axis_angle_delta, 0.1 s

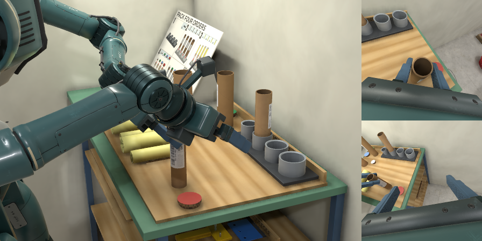R 473 -328 262, 64 44 -64, 57 -82 1, 110. L 450 -50 135, 67 -37 -64, -49 -87 0, 43. Base. Camera 265 -1173 656, 15 91 -38, 98 -17 -3

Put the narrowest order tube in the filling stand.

right position: 0.0 0.0 0.0
left position: 0.0 0.0 0.0; gripper: 3.2
